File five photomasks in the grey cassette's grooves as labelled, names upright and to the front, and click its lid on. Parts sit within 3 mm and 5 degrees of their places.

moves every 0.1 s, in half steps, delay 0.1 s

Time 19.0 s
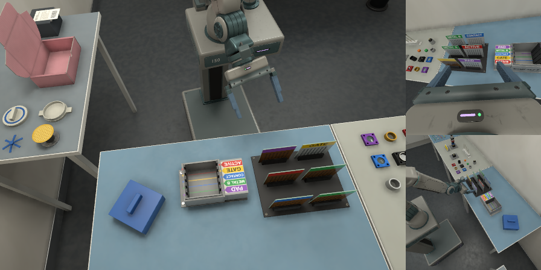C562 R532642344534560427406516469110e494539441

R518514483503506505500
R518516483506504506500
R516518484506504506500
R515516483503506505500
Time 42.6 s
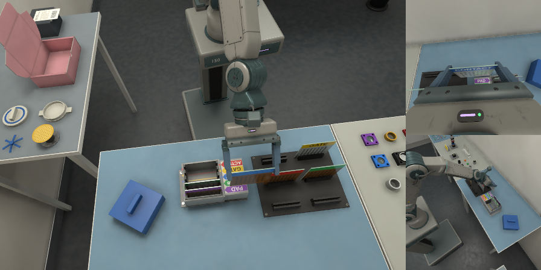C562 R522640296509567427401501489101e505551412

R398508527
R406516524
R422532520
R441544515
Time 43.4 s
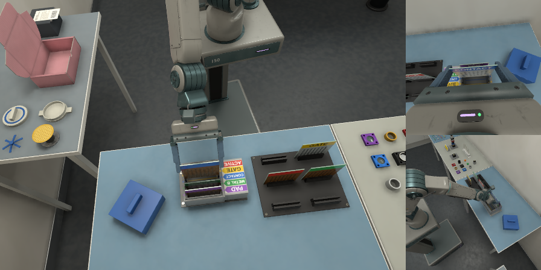C562 R490650305509567427401501489101e485554414

hold
hold
hold
R499506503500498500500
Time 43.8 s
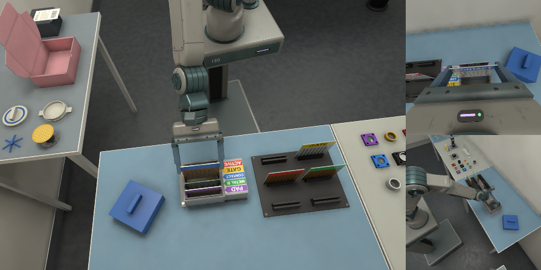C562 R490652305508568427401500490101e487554413

R498514501499498498500
R498522501
R500524500e506508487
R501524502e507508486
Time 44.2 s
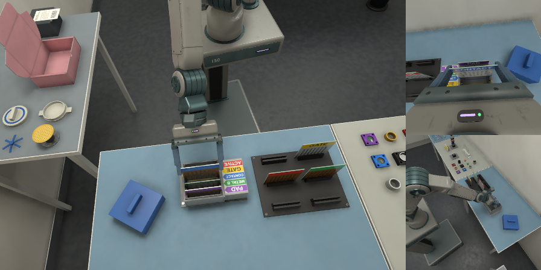C562 R490655305509567427401501489101e487555412

R501526502
R500538500
R500548500
R500548500
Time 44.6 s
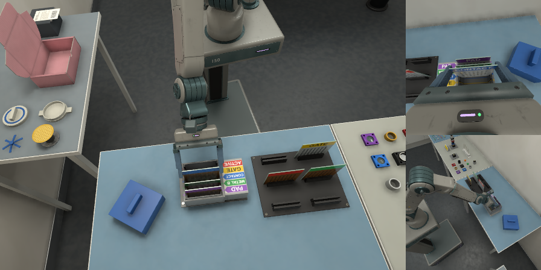C562 R490661305509567426401501489101e489557407

R501542502
R501532502
R500522500
R500512500
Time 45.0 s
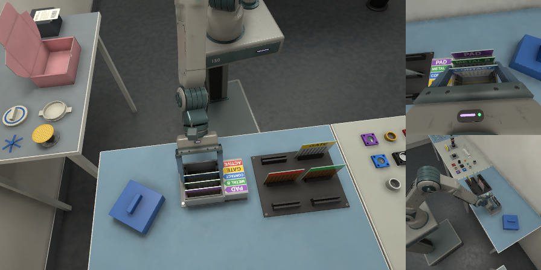C562 R490670305509567426401501489101e492561402

hold
hold
R500504500501500502510
hold
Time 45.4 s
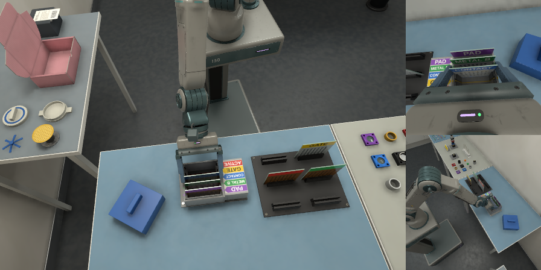C562 R490671305509567426401501489101e492562401

hold
hold
hold
hold
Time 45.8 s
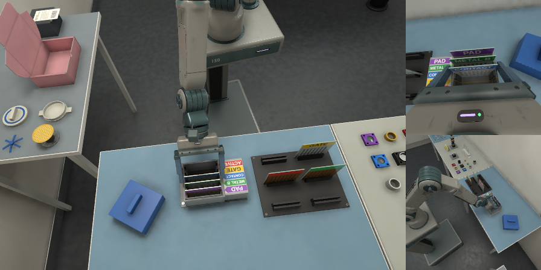C562 R490671305508567426401500489110e492562400

hold
hold
R500484500
R503466501
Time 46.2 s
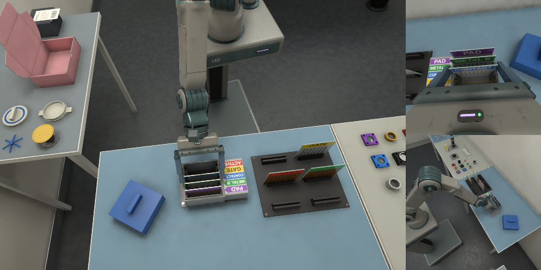C562 R490671305508567427401500489110e493562400

R516444502
R534436501
R566448502502500499500
R596466504
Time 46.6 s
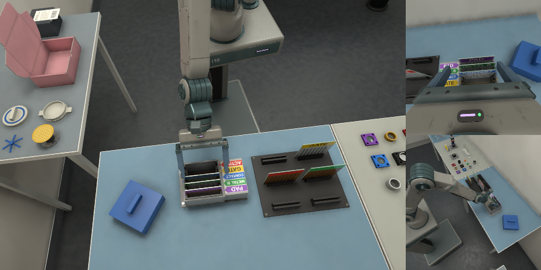C562 R494660305508567426401501489110e493557406

R603486504
R605496502503500501500e601494500
R607498501e610498504
R609498502e613502507
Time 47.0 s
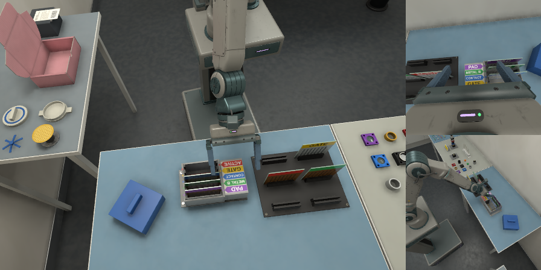C562 R516657306509569428401501489110e510553408

R608500503501500502500e608508510
R605502502e601512515
R600508503e595518513
R589514504502500499500e587522512
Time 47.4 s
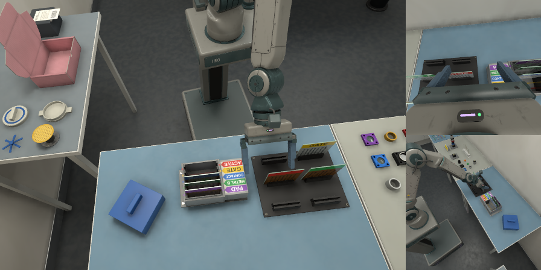C562 R538658306509569428401501489110e532555410

R562520502
R534522501
R512516499
R504506499e519508499
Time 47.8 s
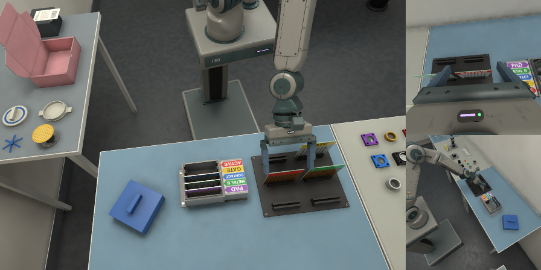C562 R550661307509570429401502489110e546559411

R500502500e513506501
Re506502501
hold
hold
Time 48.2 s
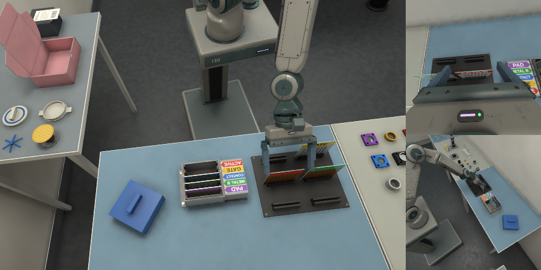C562 R550662307509570429401502489110e549560411

hold
hold
R500510500501500502500
R500522500
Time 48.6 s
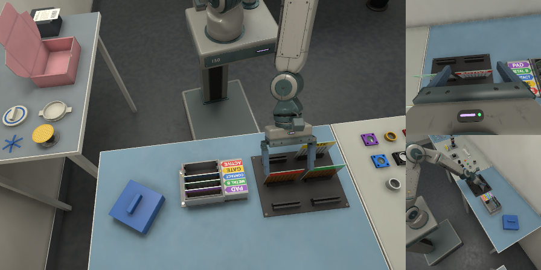C562 R550662307509570429401502489110e549560411

R501532502
R498534501
R500530500
R500526500
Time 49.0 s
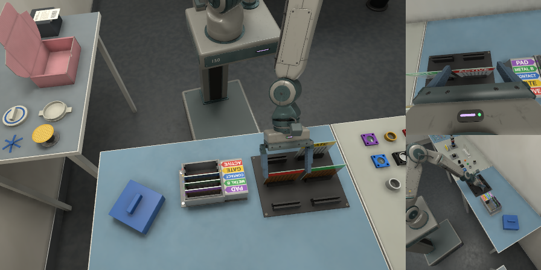C562 R550669307509570429401501489110e553564409

R500514500
R498506501
hold
R500500500500500500478
